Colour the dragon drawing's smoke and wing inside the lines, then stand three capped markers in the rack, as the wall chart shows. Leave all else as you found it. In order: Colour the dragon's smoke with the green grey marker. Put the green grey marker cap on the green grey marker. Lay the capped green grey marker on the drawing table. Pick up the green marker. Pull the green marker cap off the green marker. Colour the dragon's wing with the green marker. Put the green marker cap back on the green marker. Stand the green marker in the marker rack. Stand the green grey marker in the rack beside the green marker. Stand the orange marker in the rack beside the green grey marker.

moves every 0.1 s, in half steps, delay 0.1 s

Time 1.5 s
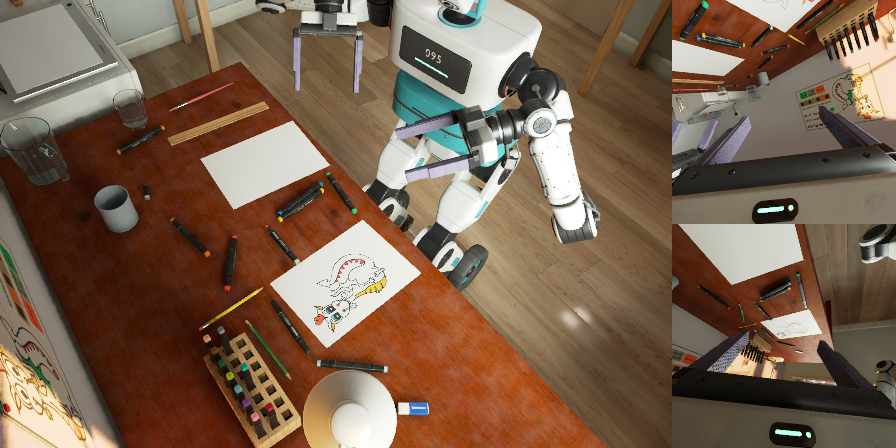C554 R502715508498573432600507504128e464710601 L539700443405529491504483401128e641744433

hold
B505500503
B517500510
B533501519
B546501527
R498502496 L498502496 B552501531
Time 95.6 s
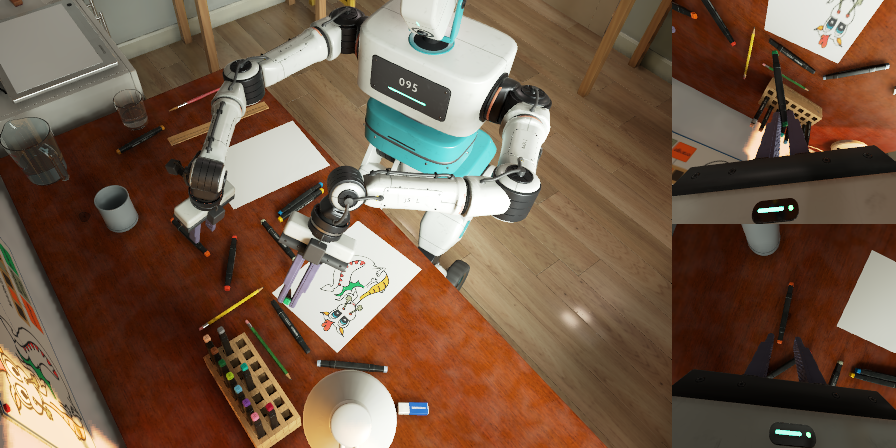C554 R428764439476595519568502574037e455703501 L482733377458584466589531467013e584686407

R472526515510508505500 L471492485476526504500e500496500
R485516509506504505500 L471492485476526504500
R491506505 L472490483473524505500
L472494483473524505500
R500500500 L473496485471522505500
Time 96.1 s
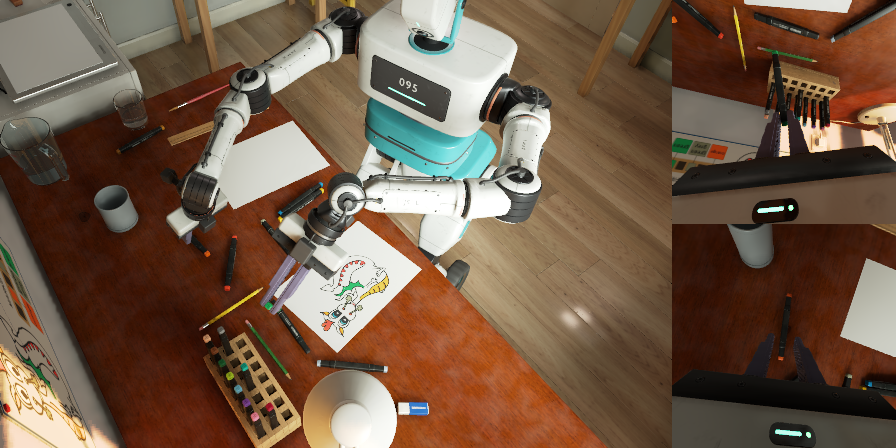C554 R422769442474593527571500570037e459706497 L474730373446573458577522440013e585687407

L473494485471520507500
L473492485471520507500
L473494485469518507500
L471500485471516507500
L469504485475516506500
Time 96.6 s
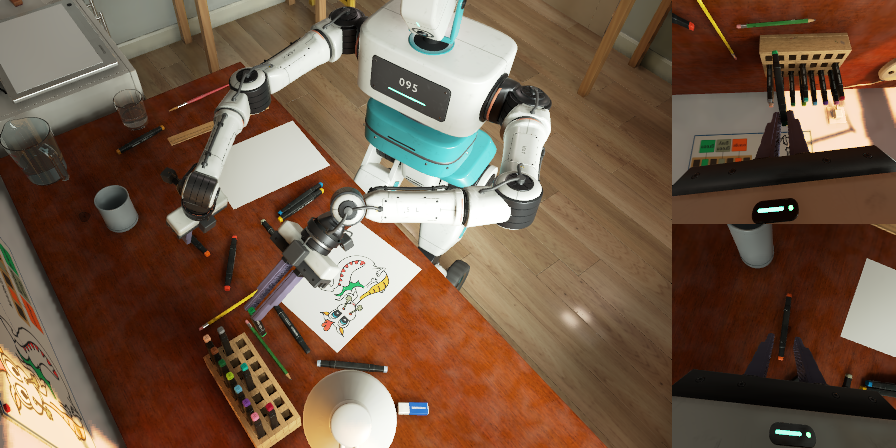C554 R423769442474593526571500570037e458706497 L466729369434557451563506422013e586690406

L474512483483510504500
L477518486
L487510491
L496502496500500500500
L500500500
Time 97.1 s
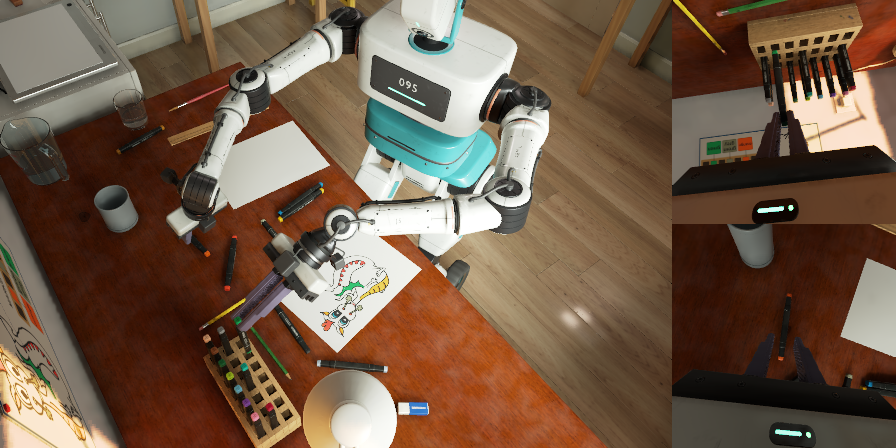C554 R423769442474593526571500570037e458706497 L461732365429550450558500419013e583694406

hold
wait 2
R498512502 L500510502500500498500
R493526505 L500520502
R491540509 L500528500
R491546509 L500530500
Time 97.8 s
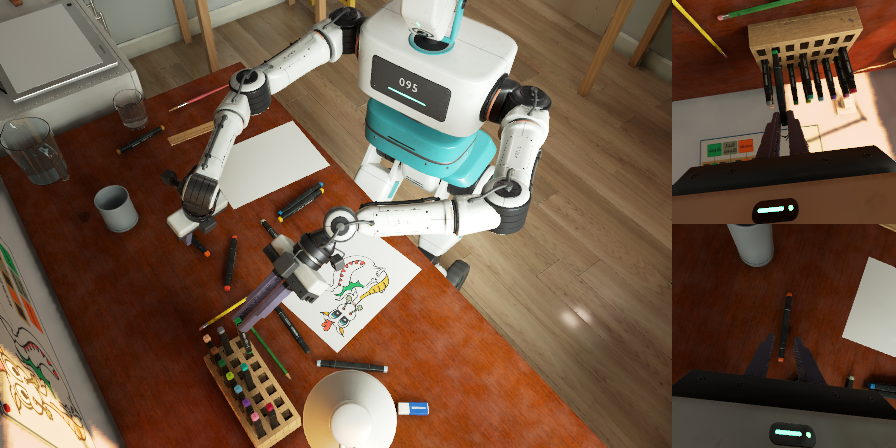C554 R422772443474593526571500570037e458707498 L461734365430551450558500418013e583695406

R493540507e498514502 L502540500
R494530503e500508498 L502560500
R496518500e500506498 L504574500
Re498502500 L502570498
L506564499
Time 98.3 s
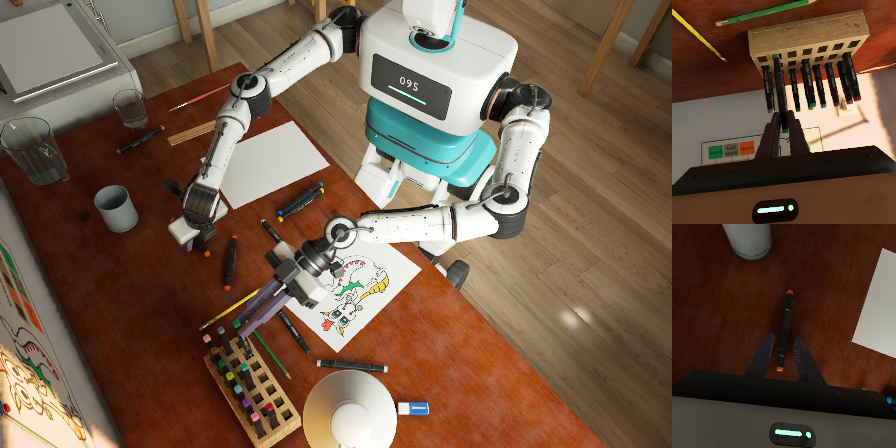C554 R421781445474593526571500570037e458711498 L460738365428547449557500418014e583699406

L508564499
hold
R498502498502500500463
hold
hold
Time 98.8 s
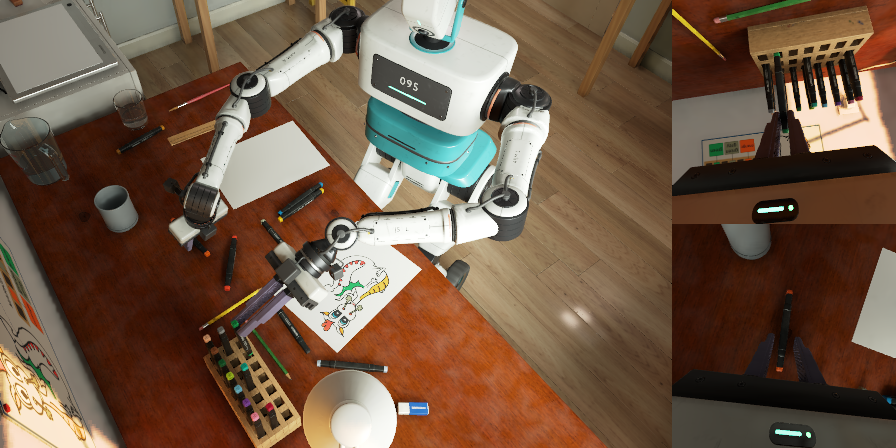C554 R421780445474593526571500570037e458711499 L460738366427545449557500418014e583701406

hold
hold
hold
hold
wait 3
R497508494
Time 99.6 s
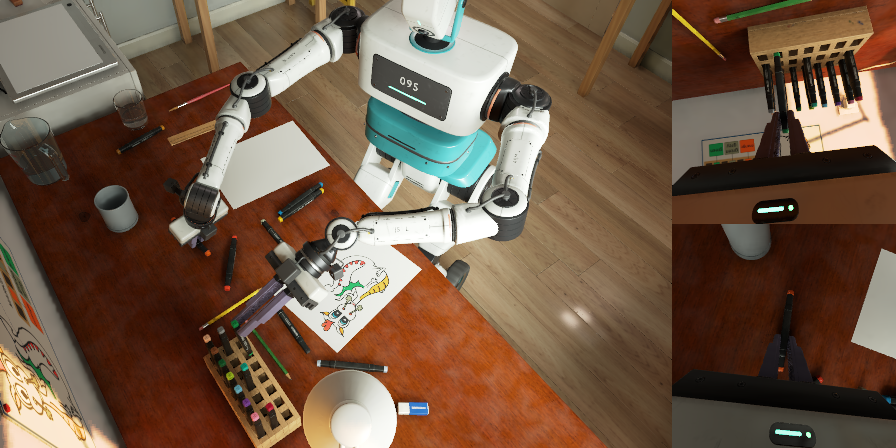C554 R421780445473593526571500570014e458711499 L460738366427545449557500418014e583701406

R495508493
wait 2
R498508496
hold
L506552499507498489500
L504532498505498494500
L504516498502500496500
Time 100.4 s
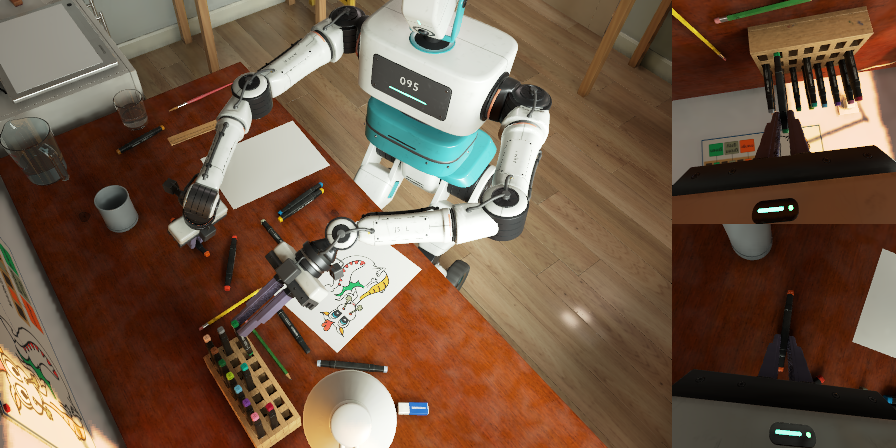C554 R420780444473593527571500570014e459711498 L460738366427545449557500418014e583701406

L502504498500500498500
L502496496498500502500
L506496497493498509500
L506496499491498511500
hold
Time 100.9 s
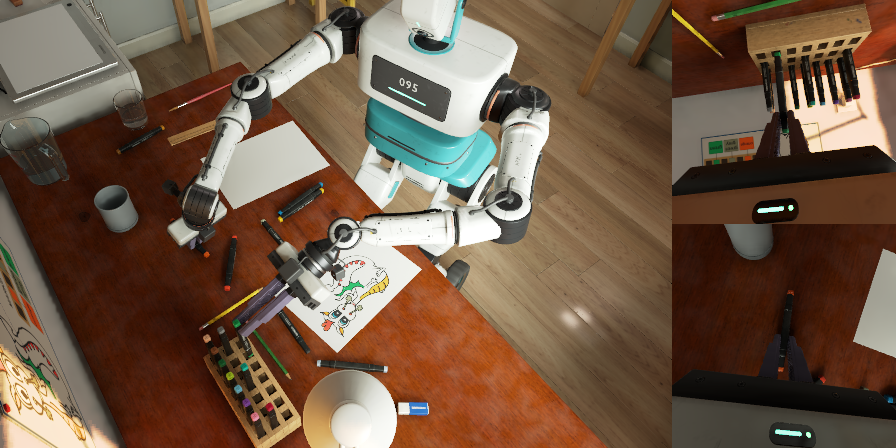C554 R420780444473593527571500570014e459711498 L461738365426541448558500418014e586702405

hold
L500500500
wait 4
L498502500
hold
hold
hold
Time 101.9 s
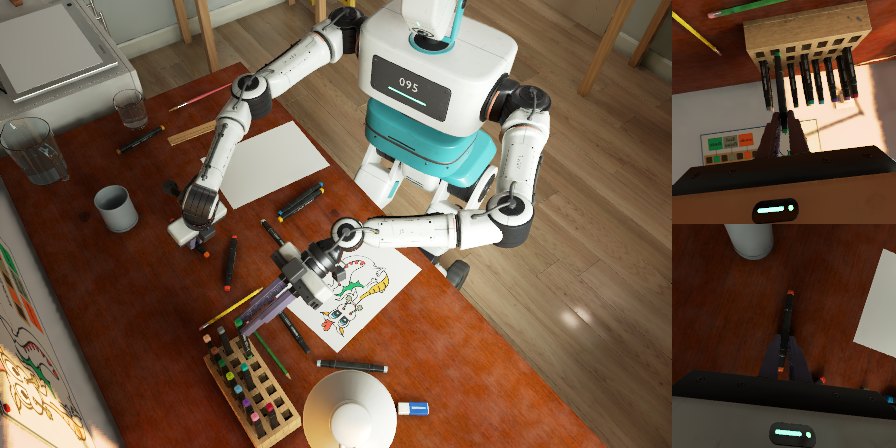C554 R420780444474593527571500570014e459711498 L461737365425538446558500419014e587703404

L496508500502500502500
L496514498504502504500
L496520498
L498526498
L498536502
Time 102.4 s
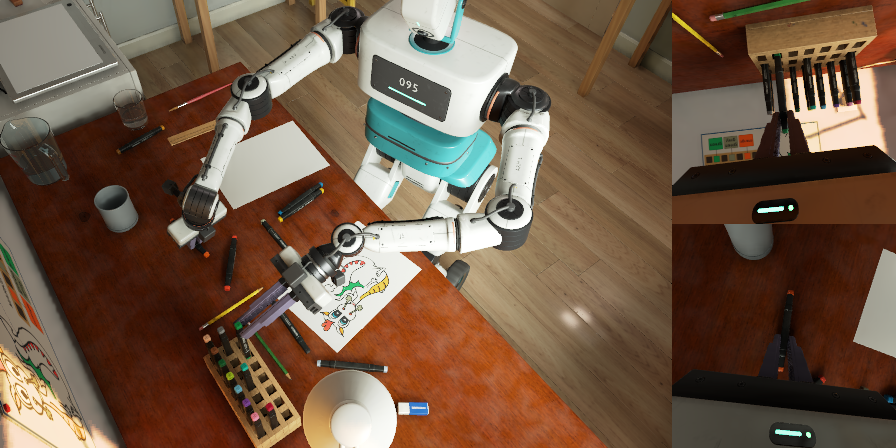C554 R420780444473593527571500570014e459711498 L461740365424538448557502418014e587705404

L500540500
L500540500
L500532498
L498518500
L500518500
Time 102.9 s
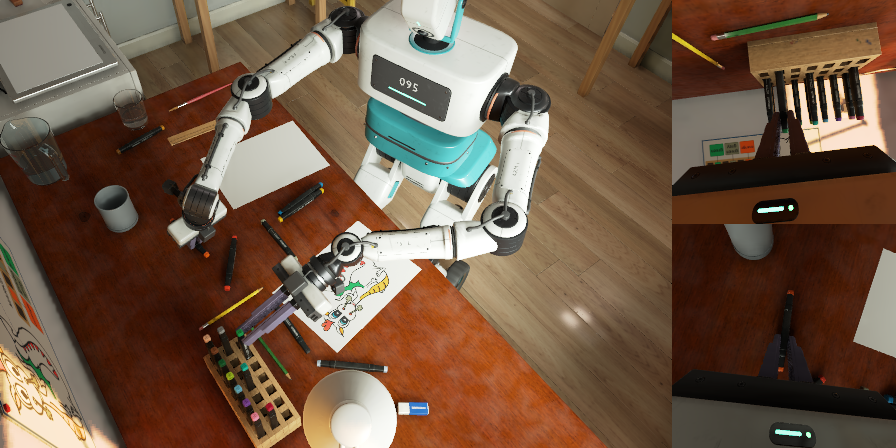C554 R420780444473593527571500570014e459711498 L461748365423536447557502418014e586711405

hold
L500518498
hold
L502512498
L502508500
L502510500
L500514500
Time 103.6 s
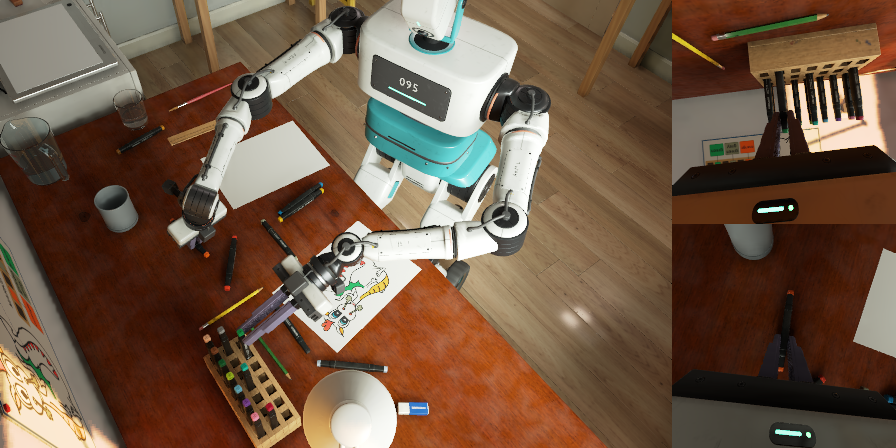C554 R420780444473593527571500570014e459711498 L461748365423537447557502418014e587711405

L500516498
L500518498
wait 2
L502510500
L504502500
hold
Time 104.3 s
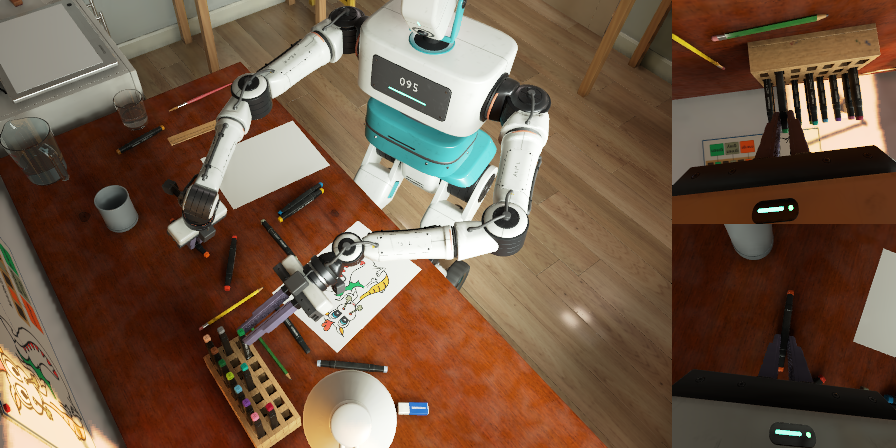C554 R420780444473593527571500570014e459711498 L461748366423537447557502418014e587712405

L500504500
L500508500
L500514500
hold
hold
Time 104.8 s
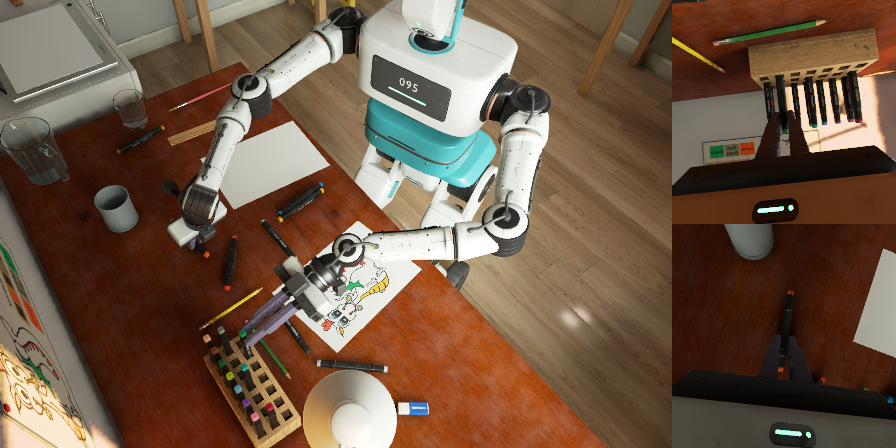C554 R420780444473593527571500570014e459711498 L462749366423537447557502418014e587712405

L500506500500500498513
hold
hold
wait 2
L498502500
L500500502
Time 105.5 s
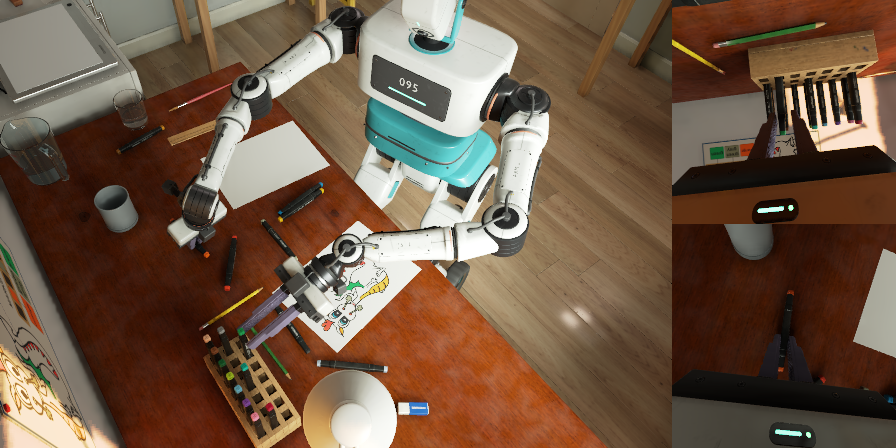C554 R420780444473593527571500570014e459711498 L462750366424538447557502418027e587712405

R500500500 L511494509
R502488500 L524488517502498500509
R499470506498498500500 L533484528508496499500
R495456514494498499500 L534484538515494495500
R483458532490496499500 L522492540523492490500
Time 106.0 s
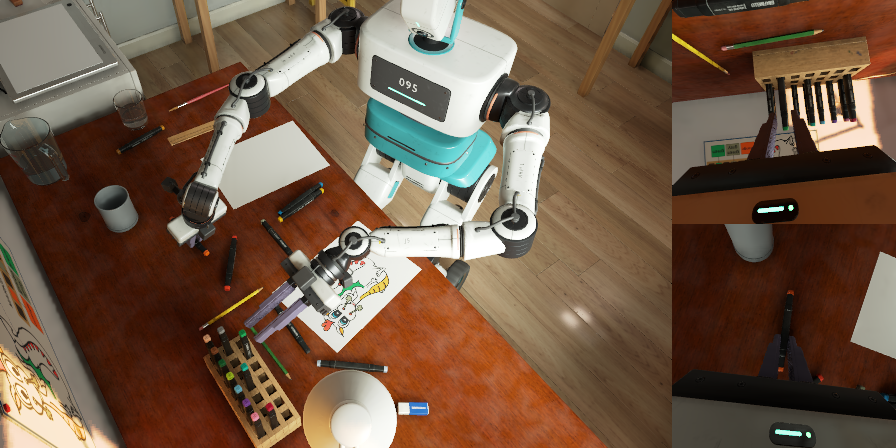C554 R420777444473593526571501571014e457709499 L466748369425539448558504419035e592710403

R473464549486494501500 L508502539529488489500
R468468559484494500500 L502504540533486487500
R470470561484494500500 L502504540533486487500
R472472561484494500500e460484600 L504506539531484489500
R470474561486494501500e470488599 L506506541531484489500e469478509
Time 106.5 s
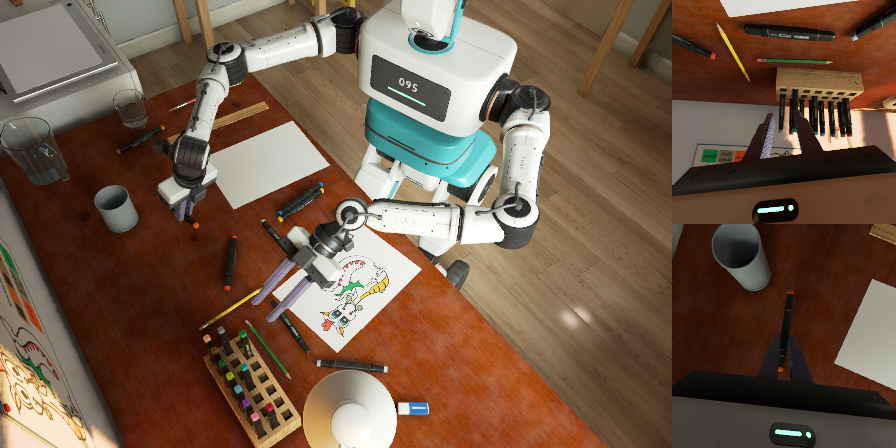C554 R413767457471595512567511573014e442706524 L470747380435560453568518429036e588703404

R467476563484492500500e478494600 L504506541531484489500
R467478563484492502500 L504506541531482489500
R467484563484492502500 L506512543531480489500
R468484561484492502500 L504506543531480491500
R470488559486494503500 L504508543529478491500
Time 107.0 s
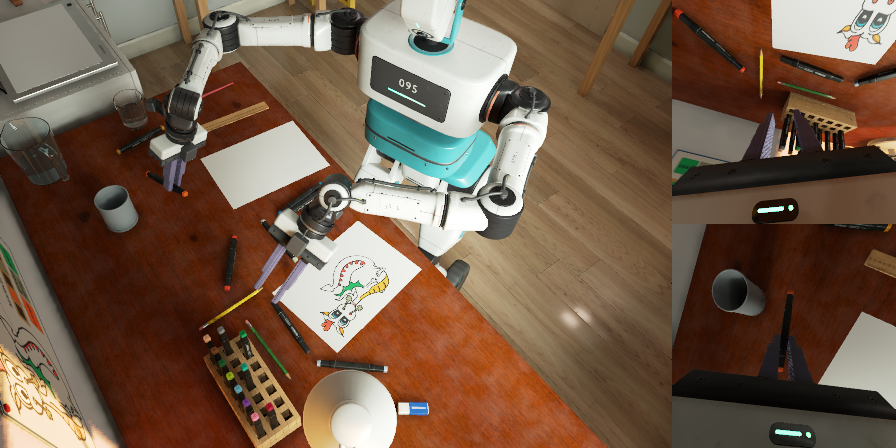C554 R405761475469595494561525575014e437704553 L471749392449578464581529449036e580699407

R473492551488496503500 L504510543529478491500
R480494536490496501500 L503512545529478491500
R490496521 L503514545527478491500
R495498510498500500500 L503512545527476493500
L503514545527476493500
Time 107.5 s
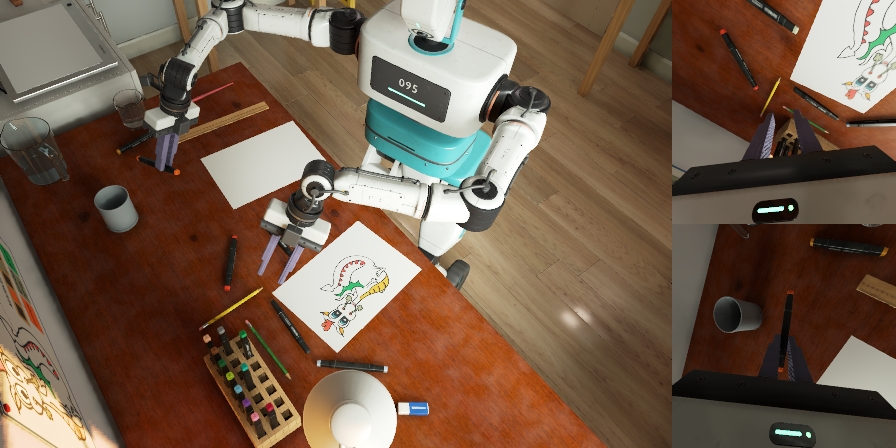C554 R399758487468593483557534575014e439704571 L472752404463590479592532476036e572699411

L503516547527476493500e481502512
R500502500 L503516549527476493500
L503518547527474493500
L501520546527474493500
L503520547525474492500
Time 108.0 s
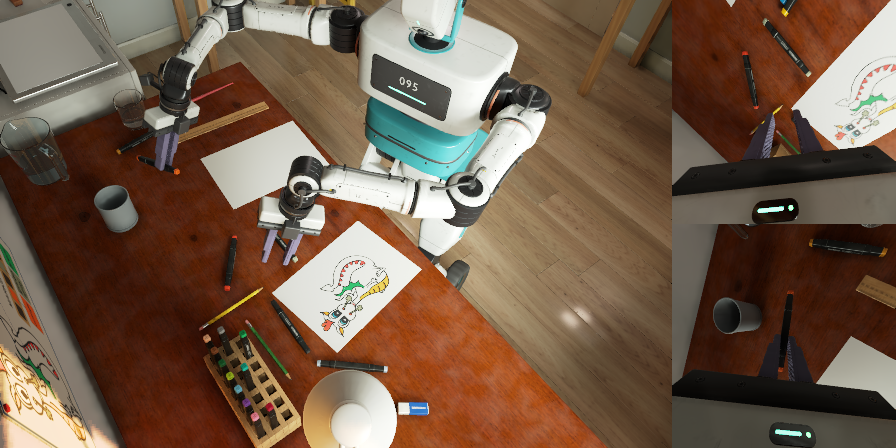C554 R399758487468593482557534574014e439703571 L473756417473596495596528506036e566701415

L503520549525474492500
L501522548525474492500
L499522550525474494500
L501524550524474496500
L501526548525474494500
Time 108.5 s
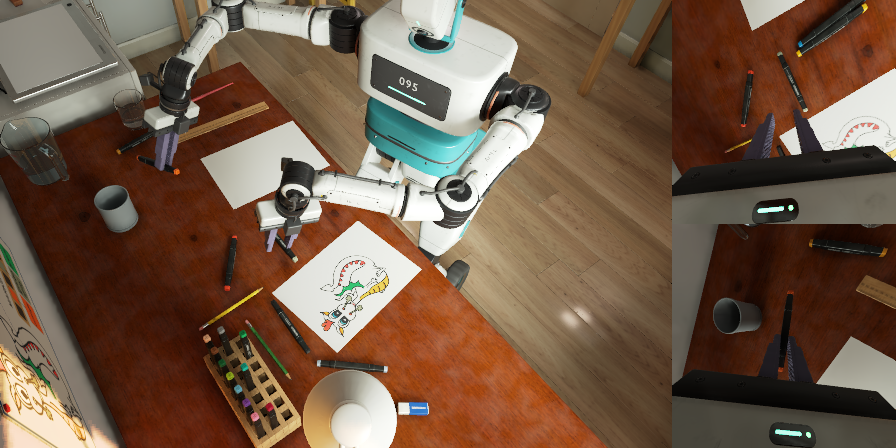C554 R398758487468593482557534574014e439703571 L474762430479597513592516536036e563706417

L499526546527474495500
L499524546524476496500
L501520534518480498500e504516496
L500512522510488497500e504506498
L499506508504494498500
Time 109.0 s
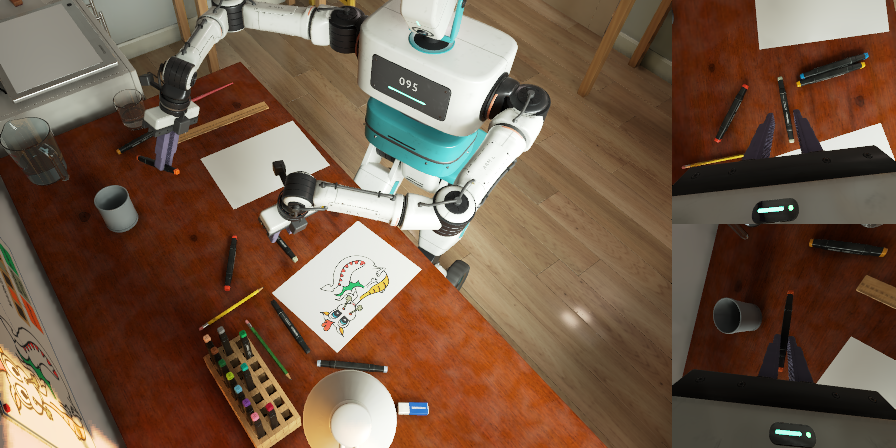C554 R398758487468593482557534574014e439704571 L474769443478593529581502558036e564714417

L500502504
hold
hold
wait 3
R502498502 L500498500
R502496504
